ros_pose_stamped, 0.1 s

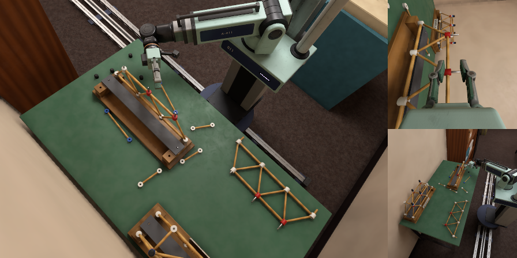R 549 -129 190, 58 82 0, 1 0 100, 34. Base. Camera 907 254 1012, -36 -17 -92, -68 72 12
pose: {position: {x: 0.5490, y: -0.1294, z: 0.1903}, orientation: {x: 0.216, y: 0.673, z: 0.675, w: 0.211}}
gripper: {position: 0.0345}
base: {forward: 0.0000, left: 0.0000, turn_left: 0.000}

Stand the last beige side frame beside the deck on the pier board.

pose: {position: {x: 0.5530, y: -0.1111, z: 0.2223}, orientation: {x: 0.284, y: 0.690, z: 0.649, w: 0.150}}
base: {forward: 0.0000, left: -0.0001, turn_left: 0.000}
